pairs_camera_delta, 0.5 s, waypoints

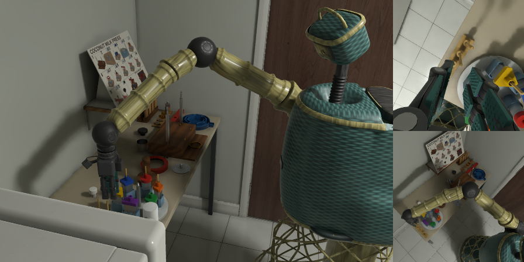R -308 217 1349, -2 90 43, 1 -43 90, 28. Camera 1005, 2 -89 -46

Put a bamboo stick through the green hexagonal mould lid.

position x=+0 y=+49 z=+23 rotation rx=-0.4 ry=-0.1 rz=+0.2 grip=-9
